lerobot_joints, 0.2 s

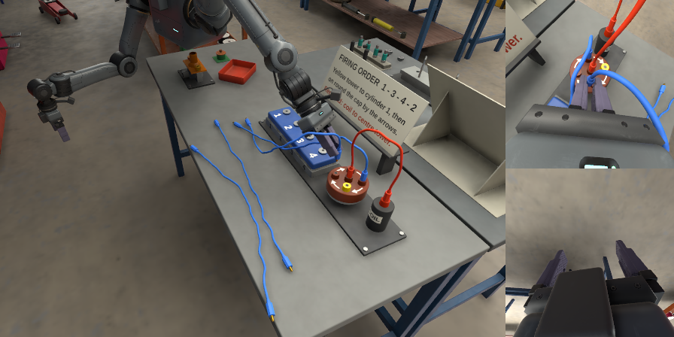R joints 26 -3 -6 73 2 -100 5, 576 -188 672, 0 0 -100, 0 -100 0, 94. L joints 146 33 102 108 6 -9 29, 102 847 952, -9 70 -70, 99 11 -2, 14. Torso joints 298. Base. Camera 745 1220 1553, -49 -54 -69, -74 67 0
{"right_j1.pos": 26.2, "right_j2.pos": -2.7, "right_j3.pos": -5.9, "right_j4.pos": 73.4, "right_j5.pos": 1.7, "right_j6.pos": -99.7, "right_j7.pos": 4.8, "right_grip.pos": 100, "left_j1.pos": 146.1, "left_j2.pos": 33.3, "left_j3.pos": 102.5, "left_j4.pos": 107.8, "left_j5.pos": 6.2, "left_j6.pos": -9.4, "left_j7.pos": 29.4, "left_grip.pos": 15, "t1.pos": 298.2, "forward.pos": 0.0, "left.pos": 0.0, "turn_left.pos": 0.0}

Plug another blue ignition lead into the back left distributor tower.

{"right_j1.pos": 26.2, "right_j2.pos": -2.6, "right_j3.pos": -6.0, "right_j4.pos": 73.4, "right_j5.pos": 1.7, "right_j6.pos": -99.7, "right_j7.pos": 4.9, "right_grip.pos": 100, "left_j1.pos": 146.6, "left_j2.pos": 33.8, "left_j3.pos": 101.5, "left_j4.pos": 107.3, "left_j5.pos": 7.0, "left_j6.pos": -9.1, "left_j7.pos": 29.2, "left_grip.pos": 0, "t1.pos": 298.2, "forward.pos": 0.0, "left.pos": 0.0, "turn_left.pos": 0.0}
